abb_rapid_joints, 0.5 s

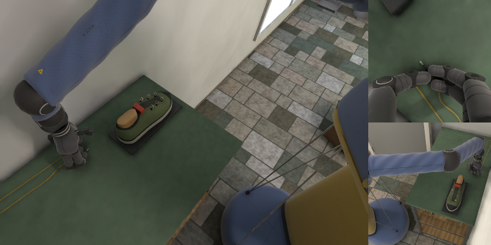R joints 88 14 -123 61 -58 14 37, 939 -122 2, 0 1 -100, -25 97 1, 0, tips 0 -9 158, 15 6 160, -15 13 158. Torso joints 824. Base. Camera 585 218 792, -2 -54 -84, -100 -4 5
MoveAbsJ [87.7,13.8,-123.3,61.0,-58.3,13.6,37.4], vmax, fine, tool0;
g_MoveTo 0.0;
Set_thumb [0.0,-9.1,157.9];
Set_index [15.2,6.5,159.6];
Set_middle [-15.2,13.3,158.3];
Set_torso [824.5];
Set_base [0.0,0.0,0.0];

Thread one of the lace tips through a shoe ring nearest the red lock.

MoveAbsJ [88.3,14.4,-122.9,62.0,-58.8,13.4,37.8], vmax, fine, tool0;
Set_thumb [0.0,-7.0,157.4];
Set_index [15.2,4.8,159.0];
Set_middle [-15.2,12.9,159.5];
